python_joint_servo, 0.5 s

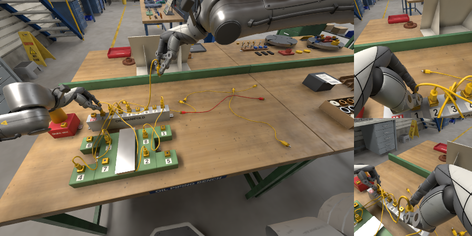R joints 109 68 -89 125 92 -36 73, 570 -23 319, -21 47 -86, 91 41 0, 1, tips 16 37 134, 19 62 137, 7 48 67, -11 47 60. L joints 60 83 -74 124 40 -37 103, 643 261 128, 13 -50 -85, -98 -18 -5, 0, tips 17 -39 134, 17 -60 135, 7 -48 80, -11 -43 71. Torso joints 683. Base. Head -9 46. Camera 135 -11 532, 69 -11 -72, -15 -99 0
right.servo_j([1.898, 1.194, -1.548, 2.181, 1.614, -0.623, 1.282])
right.gripper.move(0.001)
right.move_thumb(0.016, 0.037, 0.134)
right.move_index(0.019, 0.062, 0.137)
right.move_middle(0.007, 0.048, 0.067)
right.move_ring(-0.011, 0.047, 0.060)
left.servo_j([1.043, 1.447, -1.288, 2.170, 0.695, -0.640, 1.794])
left.gripper.move(0.000)
left.move_thumb(0.017, -0.039, 0.134)
left.move_index(0.017, -0.060, 0.135)
left.move_middle(0.007, -0.048, 0.080)
left.move_ring(-0.011, -0.043, 0.071)
torso.move(0.683)
base.move(0.000, 0.000, 0.000)
head.move(-0.151, 0.801)

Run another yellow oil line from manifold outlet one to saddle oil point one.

right.servo_j([1.897, 1.192, -1.549, 2.177, 1.616, -0.624, 1.280])
right.gripper.move(0.000)
right.move_thumb(0.025, 0.057, 0.127)
right.move_index(0.021, 0.041, 0.129)
right.move_middle(0.007, 0.048, 0.068)
left.servo_j([1.030, 1.439, -1.288, 2.156, 0.685, -0.630, 1.793])
left.move_thumb(0.018, -0.056, 0.128)
left.move_index(0.020, -0.044, 0.128)
left.move_middle(0.007, -0.048, 0.074)
left.move_ring(-0.011, -0.044, 0.066)
